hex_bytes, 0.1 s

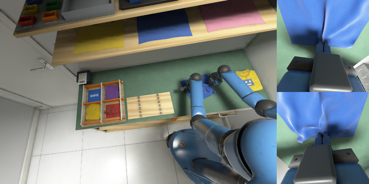R 499 1030 470, -1 100 0, -26 -1 97, 8. L 307 1030 419, 0 100 0, 25 0 -97, 7. Base. Camera 1044, -10 92 38, 99 11 0

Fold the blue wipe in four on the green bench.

8008007F3800800800E8B8008007F3800800800EB3800800800
